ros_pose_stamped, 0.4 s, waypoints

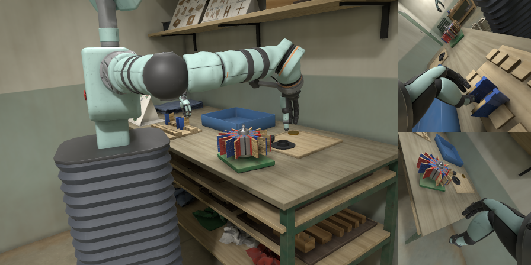R 440 -419 1069, 0 1 -100, 71 70 0, 52, tips 13 7 105, 17 72 105, 4 72 105. L 394 581 911, 0 -1 -100, -30 95 -1, 16, tips 13 -25 105, 18 -54 106, 4 -54 105. Base. Camera -17 -1131 1286, 26 93 -27, 95 -29 -8
right_pose: {position: {x: 0.4395, y: -0.4191, z: 1.0689}, orientation: {x: -0.386, y: -0.923, z: -0.002, w: 0.001}}
right_gripper: {position: 0.0523}
right_thumb: {thumb_x: 0.0127, thumb_y: 0.0070, thumb_z: 0.1047}
right_index: {index_x: 0.0174, index_y: 0.0722, index_z: 0.1053}
right_middle: {middle_x: 0.0038, middle_y: 0.0717, middle_z: 0.1052}
left_pose: {position: {x: 0.3942, y: 0.5806, z: 0.9114}, orientation: {x: 0.150, y: -0.989, z: 0.003, w: 0.002}}
left_gripper: {position: 0.0161}
left_thumb: {thumb_x: 0.0126, thumb_y: -0.0249, thumb_z: 0.1047}
left_index: {index_x: 0.0179, index_y: -0.0537, index_z: 0.1057}
left_middle: {middle_x: 0.0037, middle_y: -0.0536, middle_z: 0.1052}
base: {forward: 0.0000, left: 0.0000, turn_left: 0.000}

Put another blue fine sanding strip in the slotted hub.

right_gripper: {position: 0.0527}
right_thumb: {thumb_x: 0.0128, thumb_y: 0.0067, thumb_z: 0.1047}
right_index: {index_x: 0.0174, index_y: 0.0725, index_z: 0.1053}
left_pose: {position: {x: 0.3945, y: 0.5807, z: 0.8994}, orientation: {x: 0.150, y: -0.989, z: 0.002, w: 0.002}}
left_gripper: {position: 0.0163}
left_thumb: {thumb_x: 0.0127, thumb_y: -0.0246, thumb_z: 0.1047}
left_middle: {middle_x: 0.0037, middle_y: -0.0532, middle_z: 0.1051}
base: {forward: -0.0001, left: 0.0001, turn_left: 0.000}
